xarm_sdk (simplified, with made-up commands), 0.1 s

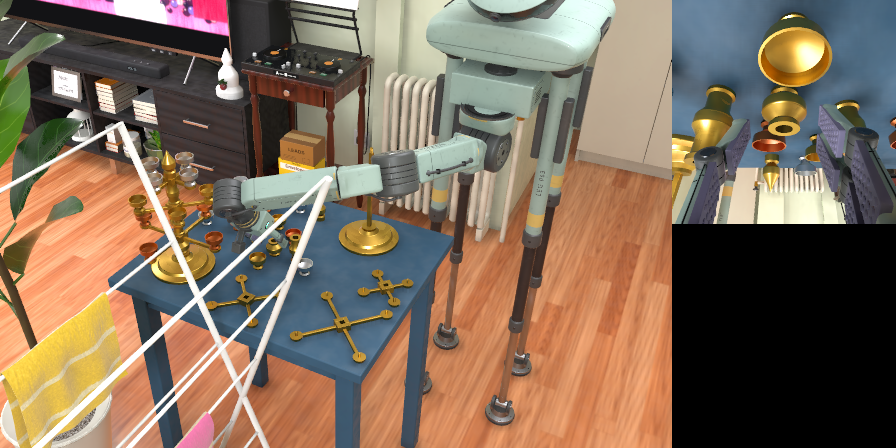R 601 -398 55, -60 0 -80, 0 -100 0, 57. Base. Camera 1770 406 1044, -73 -39 -56, -47 88 0
arm.set_servo_cartesian([601.3, -398.2, 54.5, -179.7, 37.0, 0.1])
arm.set_gripper_position(405)
base.move(0.0, 0.0, 0.0)

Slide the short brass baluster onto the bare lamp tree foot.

arm.set_servo_cartesian([593.4, -398.1, 36.4, -179.8, 36.9, 0.1])
